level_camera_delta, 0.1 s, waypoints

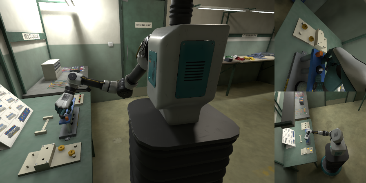R -429 448 710, -25 97 2, -8 0 -100, 19, tips 17 23 107, 17 70 107, 6 43 70, -10 41 62, -22 40 56. Base. Camera 555, 0 38 93, 100 0 0

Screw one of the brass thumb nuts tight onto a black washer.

R500480500500501500499t500501499i500501500m500500503r500499504l501499503 B500500500
